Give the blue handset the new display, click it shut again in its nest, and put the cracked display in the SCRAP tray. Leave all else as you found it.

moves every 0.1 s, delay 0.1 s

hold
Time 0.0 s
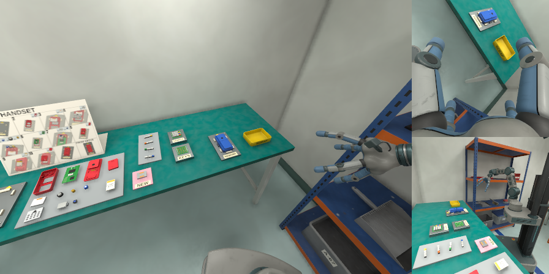C542 R610608338451569553577506563160t500407658i593500658m500593658r407500658e608559256

Ri503500499r497500499
Ri511500495r489500495
Ri518500490r482500490
Ri521500487r479500487
hold
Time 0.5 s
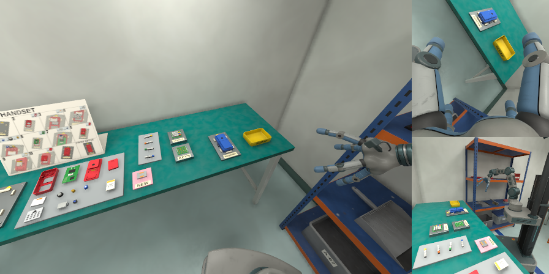C542 R610608338451569553577506563160t500407658i610500649m500593658r390500649e608559256

Ri512500491r488500491
Ri509500493r491500493
Ri507500494r493500494
Rt500501500m500499500
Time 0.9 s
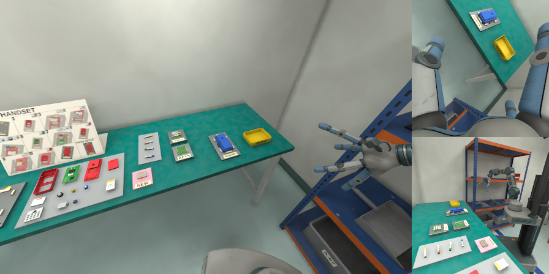C542 R610608338451569553577506563160t500407658i623500639m500593658r377500639e608559256

R496500503t500512500i501500499m500488500r499500499
R489500509500501499500
R479501518499502496500t500511499m500489499
R469501525498504491500t500511499m500490499
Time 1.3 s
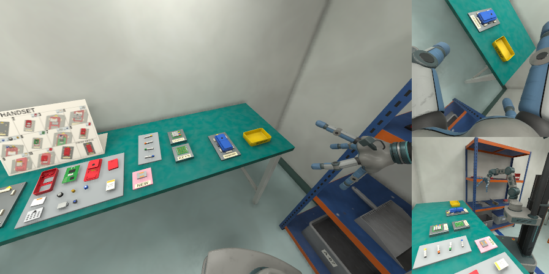C542 R606609342453570553578505562143t500419658i624500638m500581658r376500638e604557256

R462501530499507486500t500512500m500489500
R458501532500509481500t500512500m500488500
R457502532501510478500t500513500m500488500
R459503531503511478500t500512500m500488500
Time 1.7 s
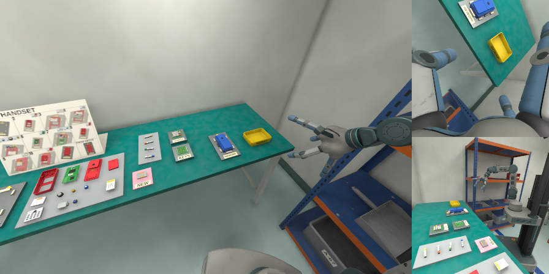C542 R589610356478579557584485553113t500435657i624500638m500568658r376500638e588553251

R460503530506511480500t500512500m500488500
R458504532507510483500t500512500m500488500
R456506535507509487500t500512500m500488500
R454508537507507493500t500512500m500488500
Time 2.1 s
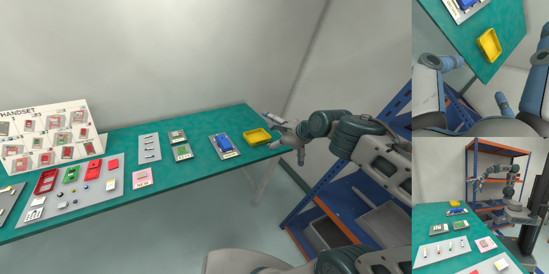C542 R572612370505576565584462539083t500451657i624500638m500553658r376500638e585553259

R454509537506505500500t500512500m500488500
R454510538501503506500t500511500m500488500
R455512538495502509500t500505500m500488500
R456514539487501509500t500503500m500494500
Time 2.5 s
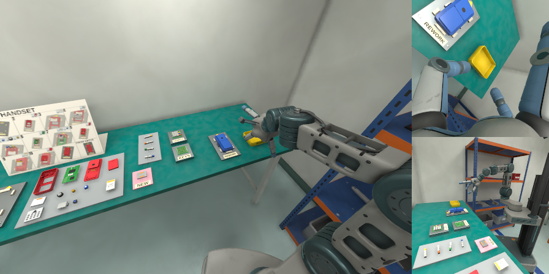C542 R552616385504576565588466534056t500464657i624500638m500539658r376500638e575553279

R457515539480501508500m500499500e469517566
R458519538475502507500t500508498i498500502m500491497r502500502
R461523536472503504500t500501500i500500499m500498500r500500499
R462528536472503502500i501500499r500500499
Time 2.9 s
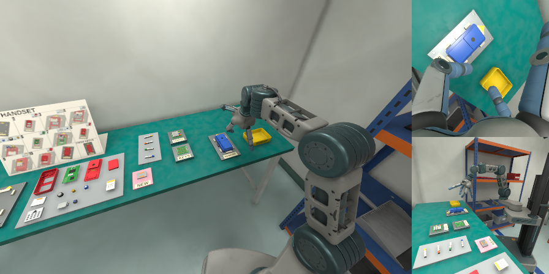C542 R534625400498594533591488539044t500469657i623500639m500532656r377500639e559563311

R465534532474503500500i501500499r499500499
R475537523480503499500
R483537516486502499500t500499500
R492529508493501500500
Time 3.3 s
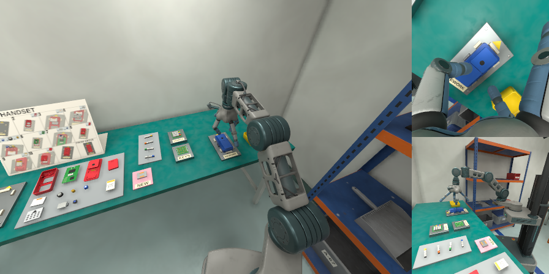C542 R522641409500600502593499537049t500466657i624500638m500534658r376500638e543582339

R497520504498501500500e499510507
R499509501e500498500
R499503500
hold
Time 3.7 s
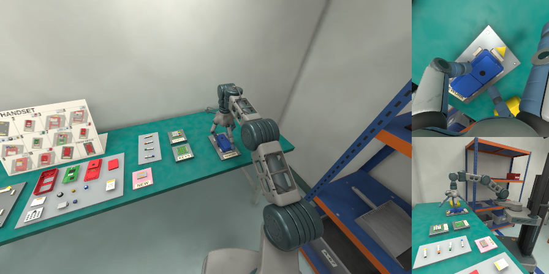C542 R521646410500600500593500536050t500465657i624500638m500534658r376500638e542585342

hold
R501508499
R503516498
R503515499
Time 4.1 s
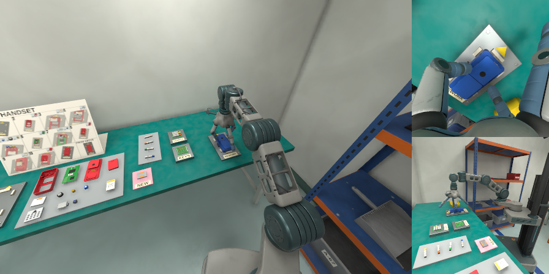C542 R522650410500600500593500536050t500465657i624500638m500534658r376500638e543585341

R501510500
R500505500
hold
hold
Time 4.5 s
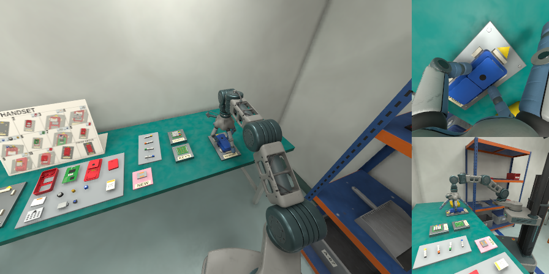C542 R522652410500600500593500536050t500466657i624500638m500534658r376500638e543585341

Rt500504500m500495500
hold
Rt500505500m500494500
Rt500505500m500494500
Rt500500499m500494500
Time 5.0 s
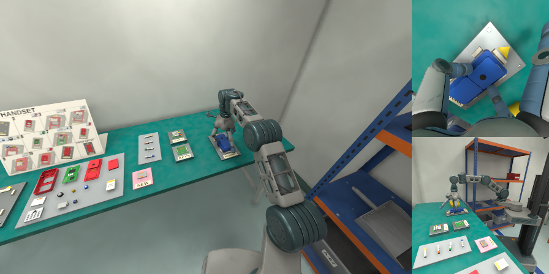C542 R522652410500600500593500536044t500468658i624500638m500531658r376500638e543585341

R500502500t500502499m500497499
Rt500518492i497500503m500475487r503500503
Rt500533482i493500506m500456470r507500506
Rt500542473m500445453
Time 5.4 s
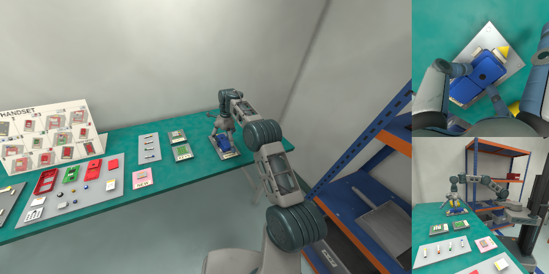C542 R522652410500600500593500536042t500468657i623500639m500529658r377500639e543585341

Ri493500505r507500505
Ri493500505r507500505
Ri493500505r507500505
Ri493500505r507500505
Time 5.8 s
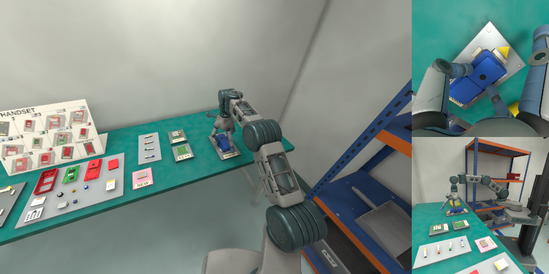C542 R522652410500600500593500536041t500468657i614500646m500529658r386500646e543585341

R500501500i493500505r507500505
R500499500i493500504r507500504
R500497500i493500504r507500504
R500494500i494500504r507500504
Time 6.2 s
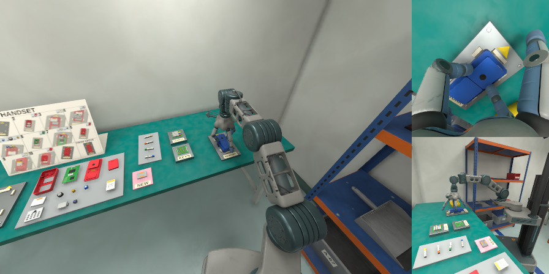C542 R522652410500600500593500536041t500468657i605500652m500529658r395500652e543585341

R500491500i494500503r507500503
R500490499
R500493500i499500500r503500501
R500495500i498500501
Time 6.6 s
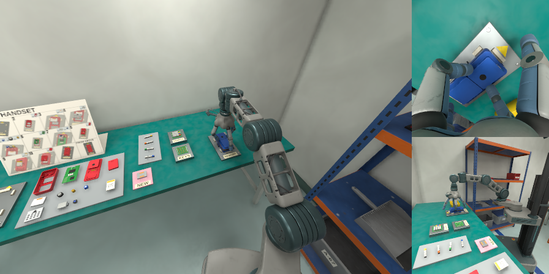C542 R522649410500600500593500536041t500469657i599500655m500529658r402500655e543584341

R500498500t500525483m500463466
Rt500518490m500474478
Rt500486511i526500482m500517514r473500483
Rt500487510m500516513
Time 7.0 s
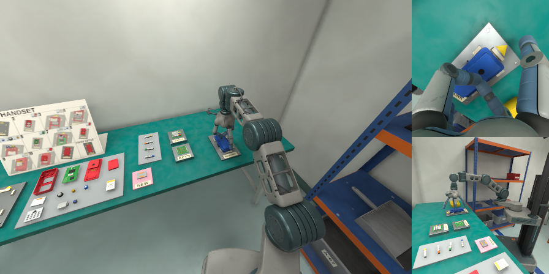C542 R522648410500600500593500536000t500490648i598500656m500503646r401500655e543584341

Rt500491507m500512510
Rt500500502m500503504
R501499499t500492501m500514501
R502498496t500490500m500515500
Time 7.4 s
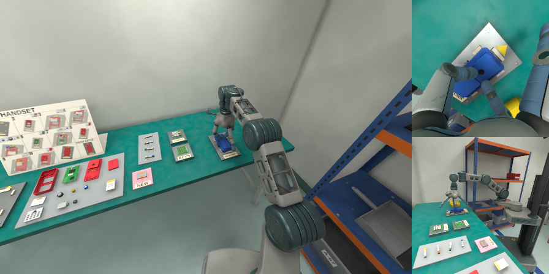C542 R522648410500600500593500536016t500480657i623500638m500516657r377500639e543584341

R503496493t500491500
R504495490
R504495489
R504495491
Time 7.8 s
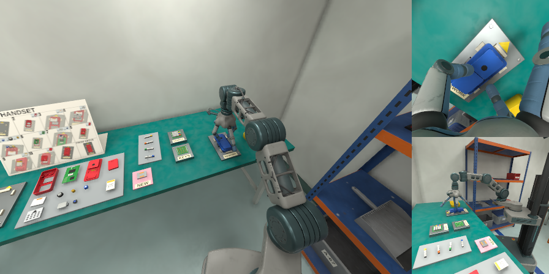C542 R523646407500600500593500536041t500470657i624500638m500530657r376500638e545580337

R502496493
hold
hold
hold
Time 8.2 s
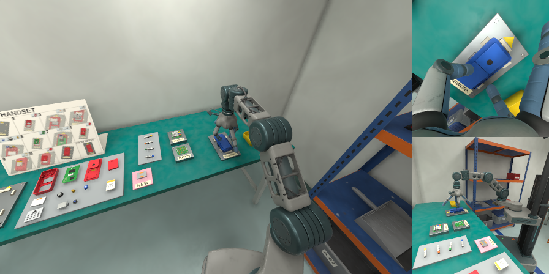C542 R524645404500600500593500536042t500470657i624500638m500530657r376500638e546579336

R499504500499502501500
R497507499498502502500
R497509500498502502500
R498509500
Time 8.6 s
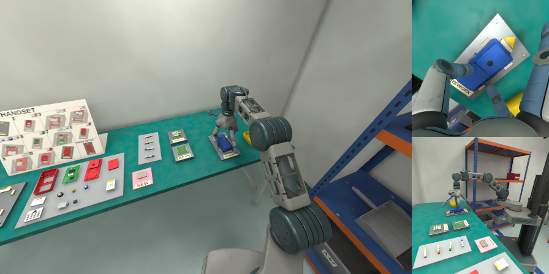C542 R523647404499600498594502535042t500470657i624500638m500530657r376500638e547580337

R500509499
R501507499500500501500
R500504500
hold
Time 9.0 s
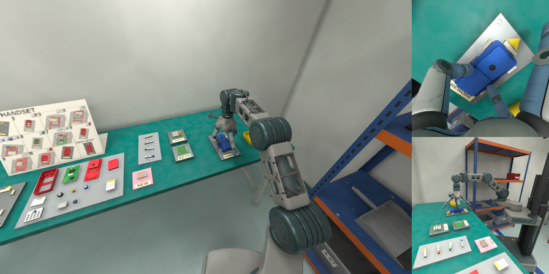C542 R523650404497600498594503533042t500470657i624500638m500530657r376500638e548580337

hold
Rt500505500m500495500
hold
Rt500501500m500499500
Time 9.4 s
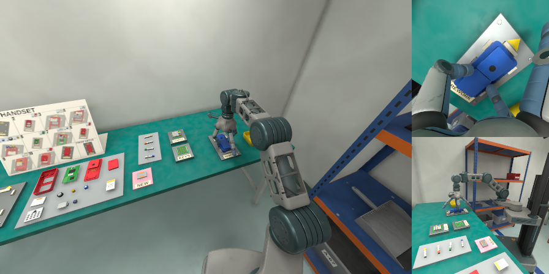C542 R523650404497600498594503534039t500471658i624500638m500529658r376500638e548580337

Rt500505497i498500502m500492496r501500501
Ri497500503r503500502
Rt500506498i496500504m500491497r504500503
Ri495500505r505500504
Rt500504499i494500505m500495499r505500504
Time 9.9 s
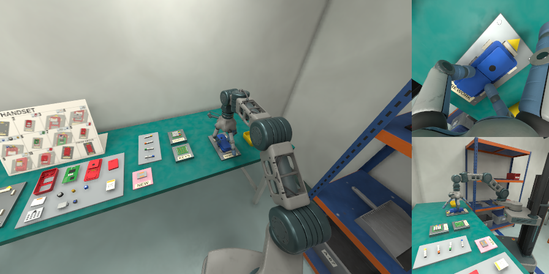C542 R523650404497600498594503534029t500475656i621500641m500523655r380500641e548580337

Rt500504499i497500502m500494498r505500504
Rt500504499i498500501m500493497r506500504
R500500500t500504499i496500503m500492497r506500504
R500499500t500505498i493500505m500491496r505500504
